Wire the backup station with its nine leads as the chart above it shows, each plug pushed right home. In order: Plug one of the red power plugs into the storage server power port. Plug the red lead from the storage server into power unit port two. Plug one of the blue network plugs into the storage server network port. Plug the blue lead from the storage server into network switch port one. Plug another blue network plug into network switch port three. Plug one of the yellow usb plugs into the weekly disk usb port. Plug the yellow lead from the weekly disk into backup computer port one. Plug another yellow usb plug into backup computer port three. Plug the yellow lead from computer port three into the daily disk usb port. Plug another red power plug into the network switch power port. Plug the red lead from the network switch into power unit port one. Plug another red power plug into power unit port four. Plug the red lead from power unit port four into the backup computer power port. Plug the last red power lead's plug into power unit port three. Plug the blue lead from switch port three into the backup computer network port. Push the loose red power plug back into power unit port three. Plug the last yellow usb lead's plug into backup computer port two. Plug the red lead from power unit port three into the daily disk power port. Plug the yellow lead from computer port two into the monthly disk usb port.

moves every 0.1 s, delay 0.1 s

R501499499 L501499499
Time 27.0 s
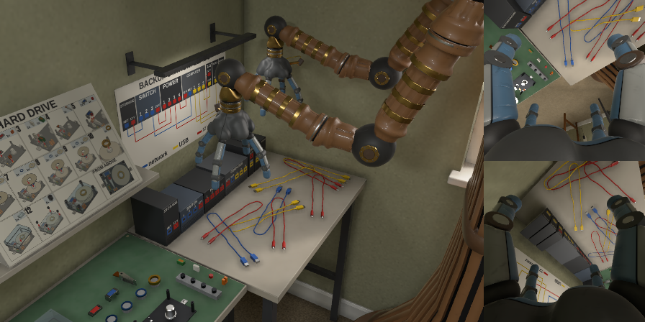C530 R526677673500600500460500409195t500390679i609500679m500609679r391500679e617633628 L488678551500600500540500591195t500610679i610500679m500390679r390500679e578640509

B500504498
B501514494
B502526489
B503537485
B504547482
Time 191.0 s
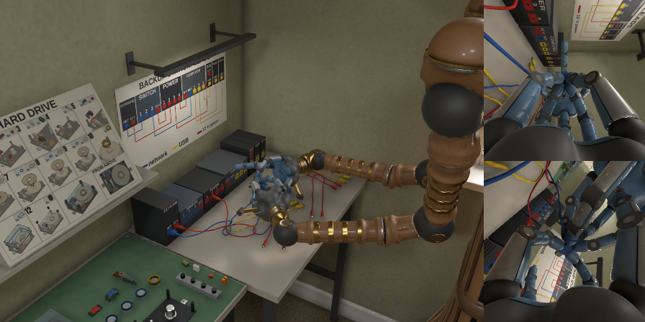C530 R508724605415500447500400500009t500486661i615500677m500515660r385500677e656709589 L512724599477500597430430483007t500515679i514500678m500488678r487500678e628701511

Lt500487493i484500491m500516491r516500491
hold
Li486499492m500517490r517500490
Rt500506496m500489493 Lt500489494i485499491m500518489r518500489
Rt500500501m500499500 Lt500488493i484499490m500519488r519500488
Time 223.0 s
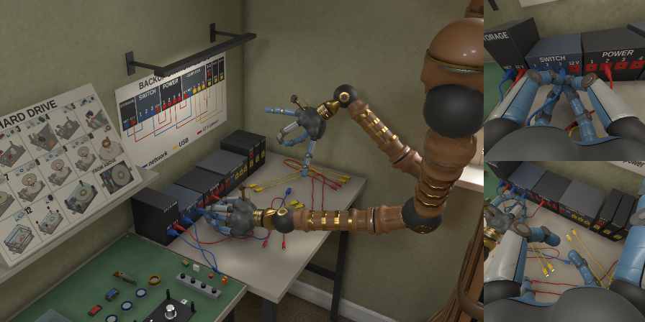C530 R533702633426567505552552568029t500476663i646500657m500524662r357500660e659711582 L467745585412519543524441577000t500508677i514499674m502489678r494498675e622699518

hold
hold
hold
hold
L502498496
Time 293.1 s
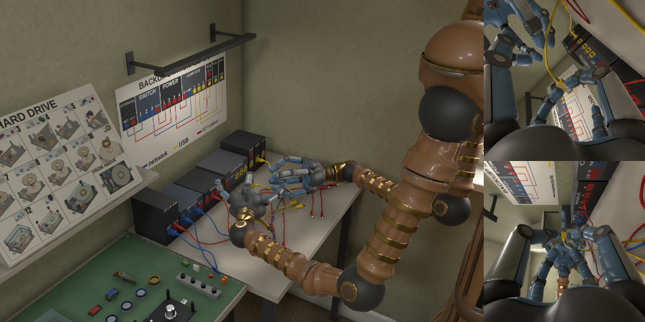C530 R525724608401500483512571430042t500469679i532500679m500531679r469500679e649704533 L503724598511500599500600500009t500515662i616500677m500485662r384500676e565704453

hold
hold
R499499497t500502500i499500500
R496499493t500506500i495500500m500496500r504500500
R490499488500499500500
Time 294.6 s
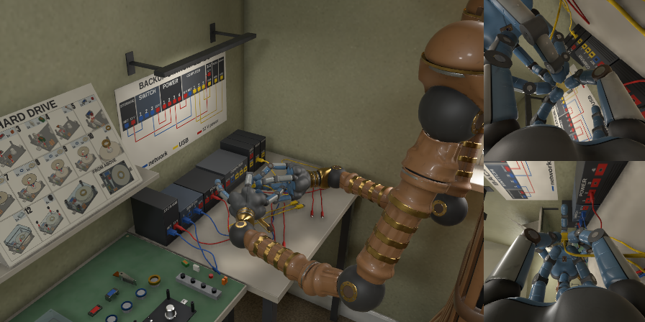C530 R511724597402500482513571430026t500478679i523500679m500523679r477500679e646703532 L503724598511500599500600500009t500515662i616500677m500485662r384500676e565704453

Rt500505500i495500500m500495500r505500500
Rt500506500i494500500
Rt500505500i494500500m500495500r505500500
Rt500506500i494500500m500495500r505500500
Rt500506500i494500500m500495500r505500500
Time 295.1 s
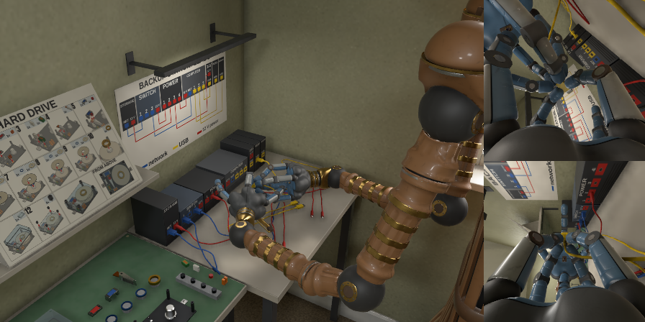C530 R511724597402500482513571430013t500485679i517500680m500518679r483500679e646703532 L503724598511500599500600500009t500515662i616500677m500485662r384500676e565704453

Rt500501499i493500499m500495500r505500500
Rt500499499i499500499m500494500r505500500
Rm500494500r506500500
Rm500496500r506500500 L502499501
Rt500503499i494501498m500494497r505500497
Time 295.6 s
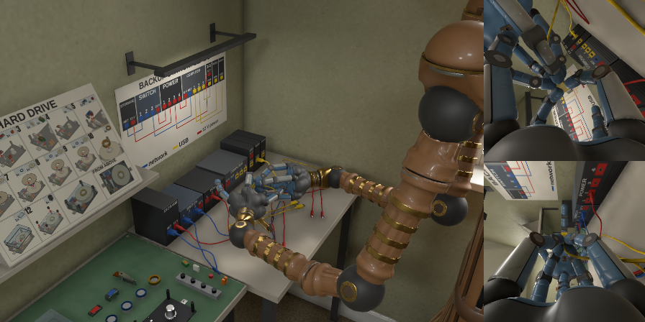C530 R511724597402500482513571431007t500485679i514499679m500512680r488500680e646703532 L503724598511500599500600500009t500515662i616500677m500485662r384500676e565704453

Rt500511494i483501491m500485490r515500490
Rt500517490i474501484m500475483r524500483
Rt500513493i480501488m500480487r520500487
Rt500512493i479501487m500479486r521501486
Rt500513492i476501485m500476484r523501484
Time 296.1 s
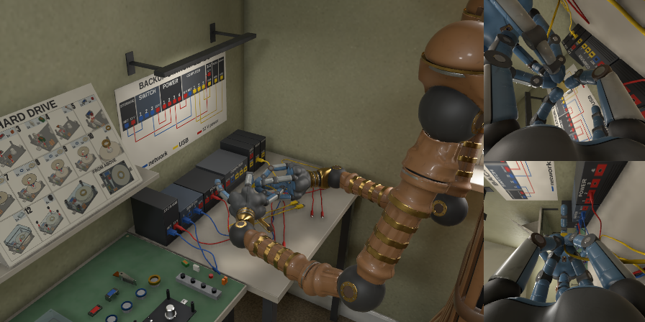C530 R511724597402500482513571431001t500490677i511499678m500510679r490499679e646703532 L503724598511500599500600500010t500515662i616500677m501485662r384500676e565704453

Rt500515491i474501483m500474482r526501482
hold
Ri474501482
hold
hold
Rm500473481
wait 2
Lt500493495m499512492
Lt500501500m500501500
Lm500499500
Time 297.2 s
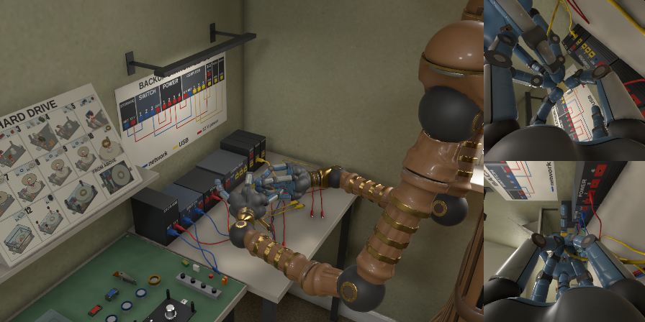C530 R511724597402500482513571431001t500490677i511499679m501510679r490499679e646703532 L503724598511500599500600500010t500515662i616500677m501485662r384500676e565704453

Lt500502500m500499500
Lt500502500m500498499
Lt500503500i502500499m500498499r498500499
Lt500508501i514500493m500492500r487500493
Lt500507501i517500491m499491501r483500491
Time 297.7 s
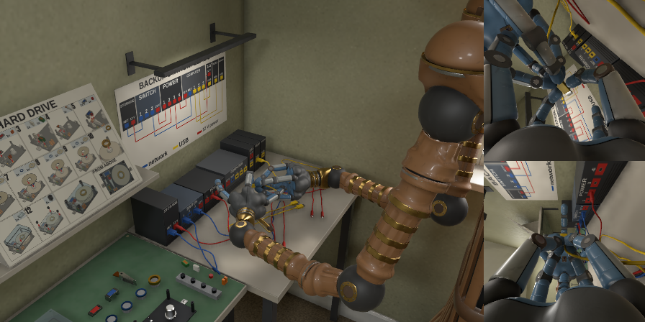C530 R511724597402500482513571430001t500490677i511500678m500510679r490499679e646703532 L503724598511500599500600500019t500520662i619500676m501481661r381500675e565704453

Li517500490m499493501r479500487
Li515500489m499498501
Li513500490r489500492
Li511500491r493500495
L502499497i508500493r495500496
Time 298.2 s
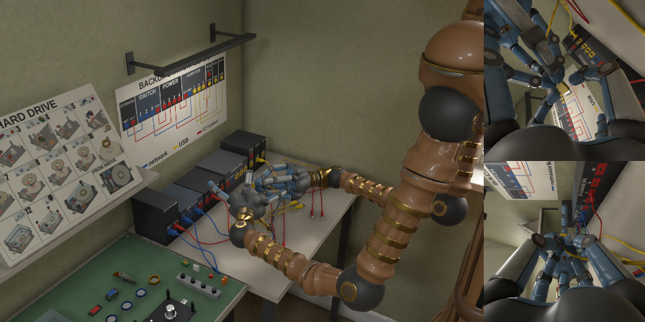C530 R511724597402500482513571430001t500490677i511500678m500510679r490499679e646703532 L503724598511500599500600500030t500525663i637500665m500475663r359500661e565704453

L502499493i510500492r496500497
R501499502502500500500 L501498485499500499500i510500491e503499490
R501500505506501498500 L500496477498499498500i509500492r498500498e504498481
R501501510512503497500 L496490471495498496500i510499490
R501501516519506495500 L494485470490495491500i502500498
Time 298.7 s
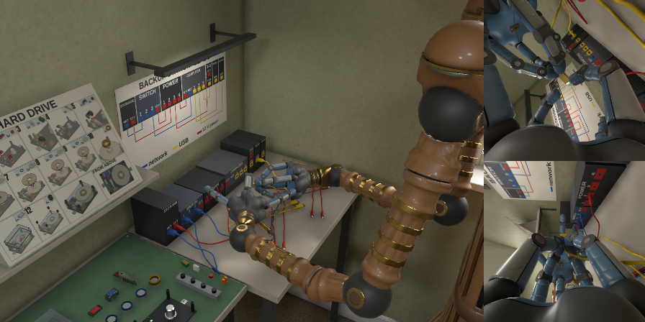C530 R511724599401504484513577438001t500490677i511500678m500510679r490499679e647703532 L502722589508504600503600496030t500525663i648500655m500475663r355500658e568704444

R502502519522507494500 L495483475489493486500i498500502
R502502517520506494500 L497484483490493483500e476479461
R502502516518505494500 L498486490491494483500e468475466
R501502516518505494500 L498487492491494483500i499500502e467472471
R501502515518506495500 L498487494493492482500e472474478
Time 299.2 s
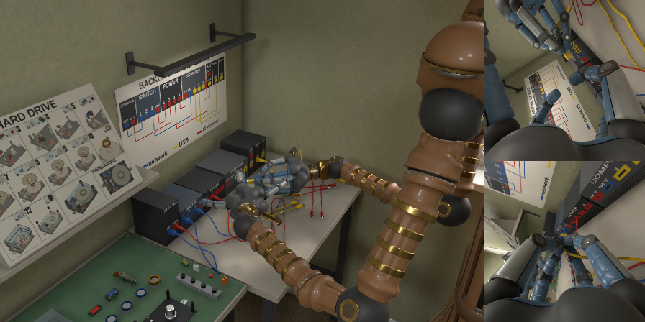C530 R511727610402519499518593470001t500490677i511500678m500510679r490499679e648704532 L499715579499523597536591479030t500525663i647500657m500475663r354500657e555691423

R502501514517506495500 L499489495495491481500e478479483
R502502514517505495500 L500490495496491480500e490490492
R501502514517505495500 L499489495496491480500e509507502
R501502516519506495500 L498489496496489479500e520516510
R501503517520506494500 L499489496495488477500e518515511
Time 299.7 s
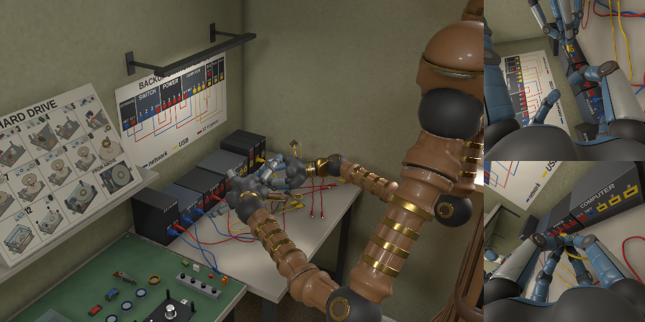C530 R511728618405526517526596501001t500490677i510500678m500510679r490499679e649703531 L497710576492533594571568482030t500525663i646500657m500475663r354500657e554689419

R501504517521506494500 L498489495495487476500
R499508518522507494500 L498489494496484475500
R497511519523507493500 L498489494497482473500
R496515520524507493500 L498489494497479471500
R493522521523507493500 L497489493497476469500
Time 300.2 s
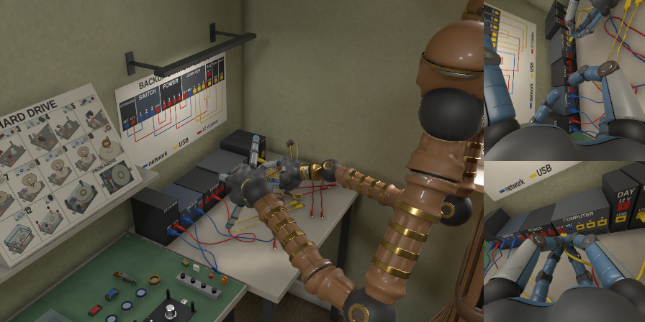C530 R509734630412525539541583537001t500490677i510500678m500510679r490499679e650705534 L495705572483546587597522507030t500525663i646500658m500475663r354500657e565698429

R490524520520506494500 L497491493498473468500
R490521516515505496500 L497494493500471469500
R493516510508503498500 L498495493501470471500
R496510505503501499500 L498496492502469472500
R499505502 L498497492502470474500
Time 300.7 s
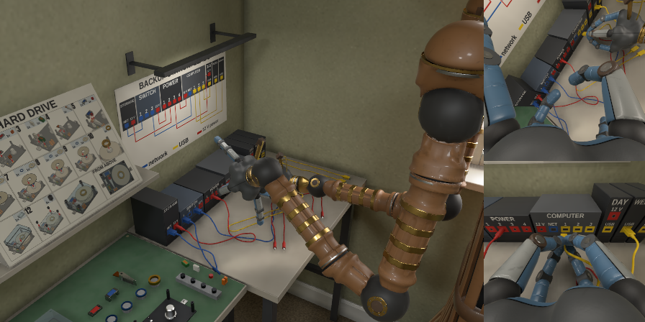C530 R504743638416520551549569553001t500490677i510500678m500510679r490499679e647707544 L491702567470559574575467557030t500525663i646500658m500475663r354500657e581709453

L499498494502473478500e515506537
R501500500500500500500 L501500497502479483500e505502520
L500500497502485489500
L500499498501492494500
R501499499 L502499499500497498500
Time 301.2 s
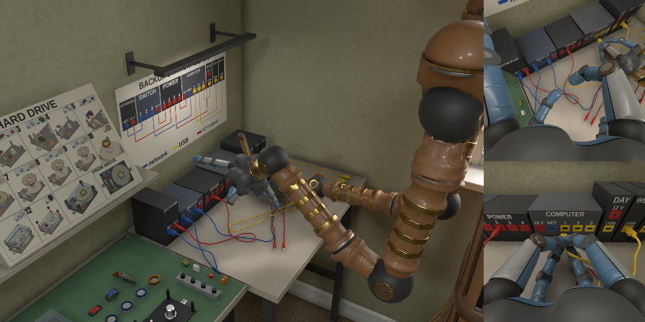C530 R504744638417520551549569553001t500490677i510500678m500510679r490499679e647707544 L490702564463567565538447576030t500525663i646500658m500475663r354500657e585710464

hold
hold
hold
hold
R500498501503502499500
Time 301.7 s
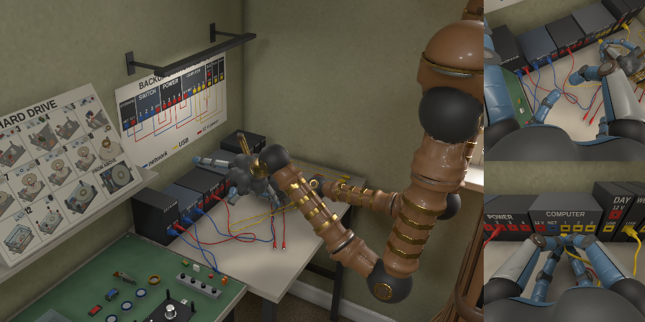C530 R504744638417520551549569553001t500490677i510500678m500510679r490499679e647707544 L490702564463567565537447576030t500525663i646500658m500475663r354500657e586710464

R497496503506503498500
R496495503505503498500 L501500500
R497497503503502499500
hold
hold
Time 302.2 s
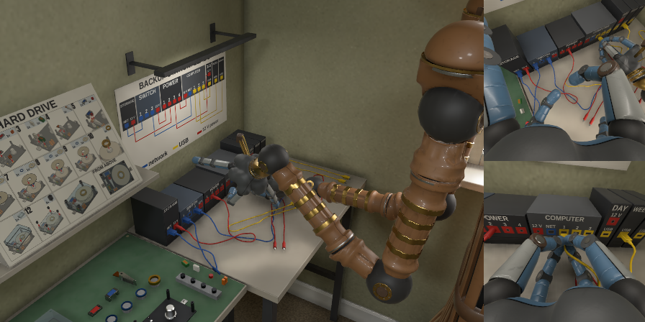C530 R502743640419519556553564555001t500490677i510500678m500510679r490499679e641705541 L490702564463567565537447576030t500525663i646500658m500475663r354500657e586710464

R502498500
hold
R501499500
hold
hold
R500499501500501500500
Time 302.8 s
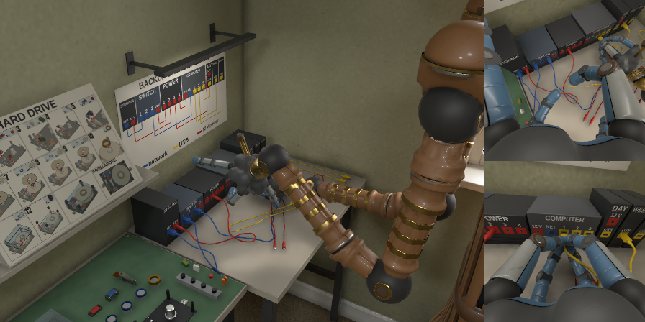C530 R502743640419519556553564555001t500490677i510500678m500510679r490499679e641705541 L490702564463567565537447576030t500525663i646500658m500475663r354500657e586710464

R498499502
R497499502501500500500
R498500503
R498500503
R496500504
